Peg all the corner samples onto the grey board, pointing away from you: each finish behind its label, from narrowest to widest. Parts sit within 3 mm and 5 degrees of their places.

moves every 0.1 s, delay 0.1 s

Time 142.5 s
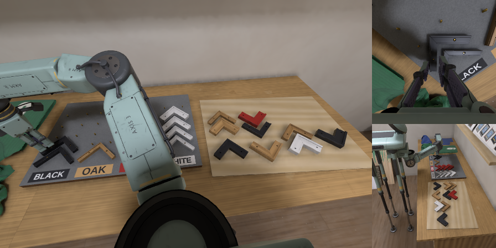C550 R370613326500600500579500438023e460549328 E492550

R537492509500501500500
R550497512e549502518
R559499515e558507519
R562500516e561503513
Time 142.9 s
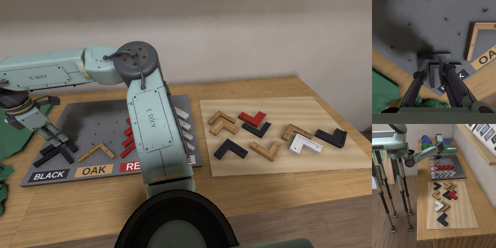C550 R389611331500600501578501438023e480548334 E492550

R564500516499501499500e563498507
R566500516
R565501517500501499500
R564501516500501500500
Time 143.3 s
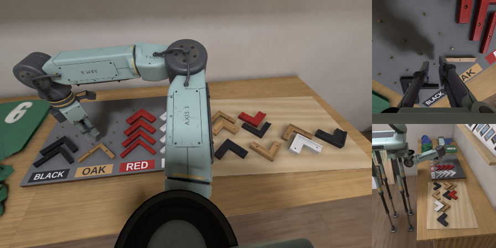C550 R416611338500600501577501437023e506547335 E492550

R565500516
R567500516499501499500
R564501516e557506481
R564501516e555507477
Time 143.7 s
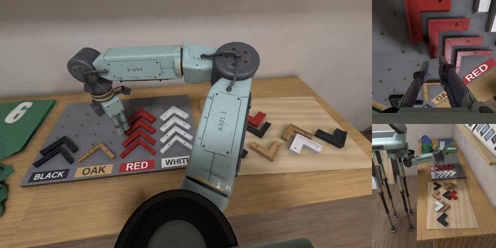C550 R443611344499600500576501436023e532548329 E492550

R566500517e554508473
R566499517500501499500e551507470
R565500516
R566501517500501499500
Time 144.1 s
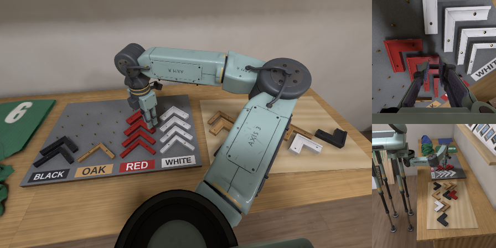C550 R470611351500600500576500435023e554551316 E492550

R566500517500501500500
R565500516
R565500516
R564501516500501499500e523502468
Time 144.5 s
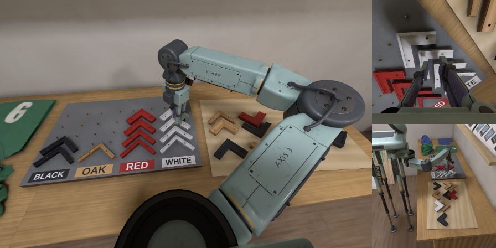C550 R497611358499600500575501434023e568554301 E492550

R564502516e519501471
R560503515
R554506514
R543511511500501499500
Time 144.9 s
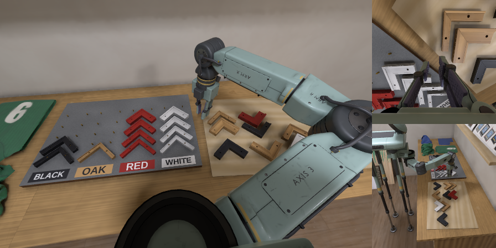C550 R522612364499600500575500434023e575556291 E492550

R527512507
R514512504
R506511502
R502509501
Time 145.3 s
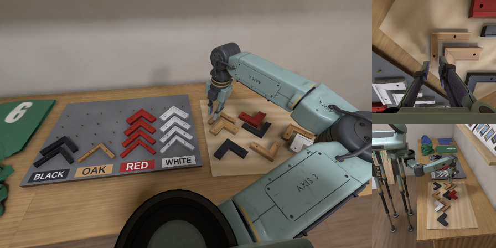C550 R530617366500600500574500433023e577559289 E492550

R499506500
hold
R500502500
hold
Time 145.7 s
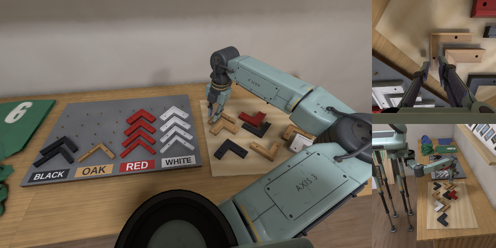C550 R530619366500600500574500433023e577560289 E492550

R500500500
hold
hold
R500502501
R501505501
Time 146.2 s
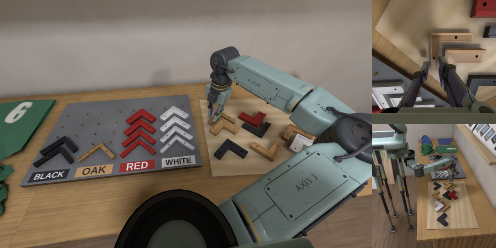C550 R530619366500600500574500433023e577560289 E492550

R501509501
R500511500
R499511500
R499509500
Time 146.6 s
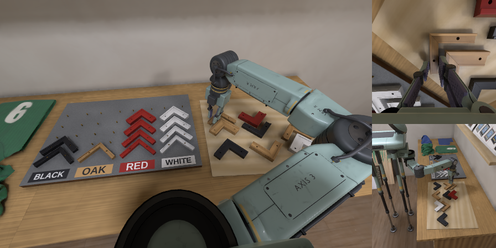C550 R530623366500600500574500433023e577562289 E492550

R500506500
R501503500500500500488
hold
hold
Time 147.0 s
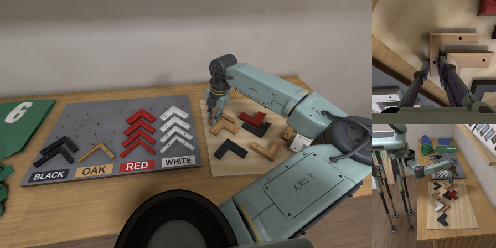C550 R530625366500600500574500433019e578562289 E492550

hold
hold
hold
R500499500
R500495500
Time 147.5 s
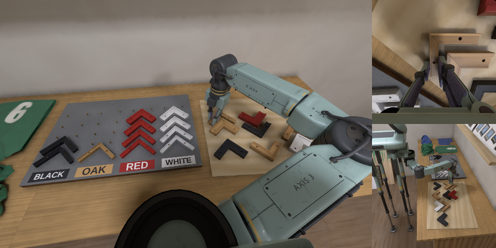C550 R530625366500600500574500433019e578562289 E492550

R500490500
R500483500
R499478500
R497476499
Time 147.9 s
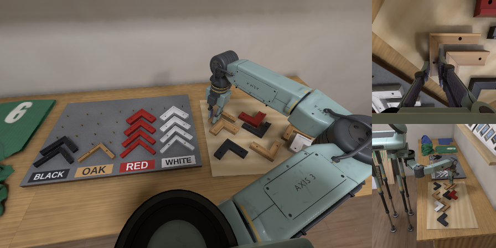C550 R530620366500600500574500433019e577559289 E492550

R493476498
R482480495
R470486491
R454493487500499500500e491495514
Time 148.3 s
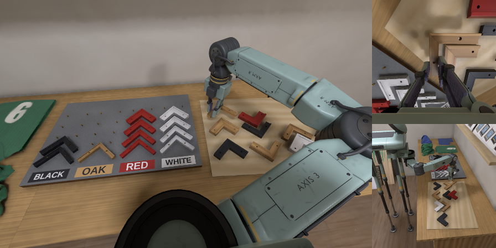C550 R525611365500600500574500433019e575554290 E492550

R443498484
R436500482
R434500481500499501500
R433500481500498501500
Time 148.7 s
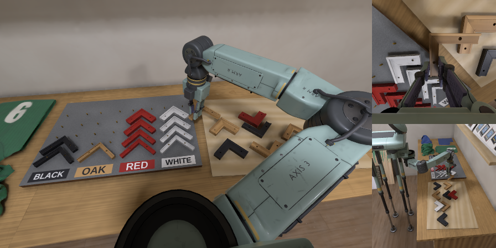C550 R502610358501600500575500434019e568551300 E492550

R433500481
R433500481
R433500481499499501500e461493536
R433500481e457502538
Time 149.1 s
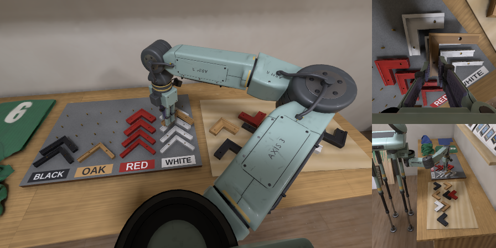C550 R474610350501600500576500435019e554547314 E492550

R433500481500499501500e453511540
R434500481e449508535
R433500481500499500500e443500530
R432500480500498500500e439495525
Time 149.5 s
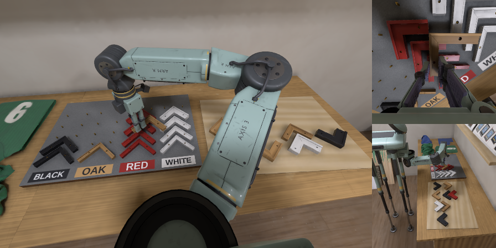C550 R446610342500600500577500436019e532549329 E492550

R432500480e438495519
R437502482e440498514
R440504483500499501500
R450508486
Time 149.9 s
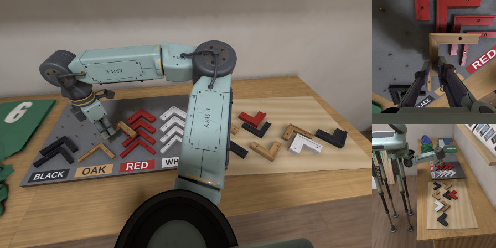C550 R419610334501600500578499437019e506548336 E492550

R464511490
R479511495
R490511498
R497509500
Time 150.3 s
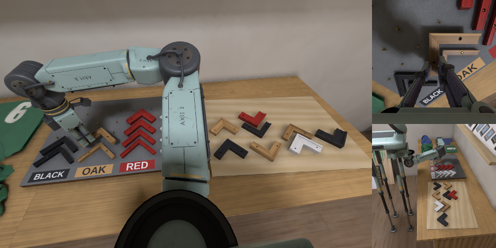C550 R405615330500600500578499438019e495550337 E492550

R499507500
R500504500
R500502500
R501501500
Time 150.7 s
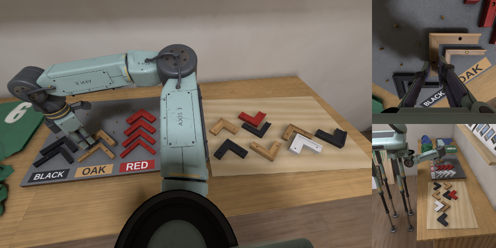C550 R405617330500600500578500438019e495550337 E492550

hold
hold
hold
R500501500
R501502500500499500500
